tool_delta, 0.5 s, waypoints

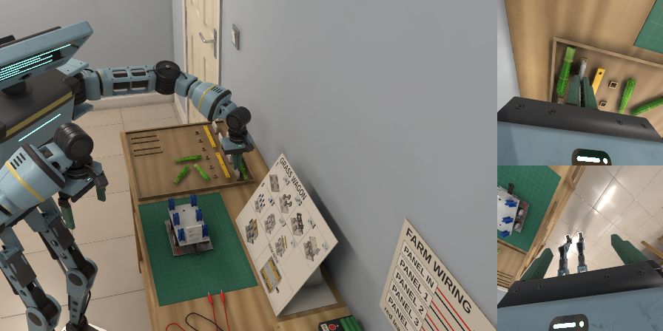R -371 890 999, 0 100 0, -42 0 -91, 110. L 9 1169 1593, 0 100 0, -95 0 -30, 5. Base. Camera 1220, 3 59 81, 100 -5 0

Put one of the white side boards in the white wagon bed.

R500500500 L522516449500500484495
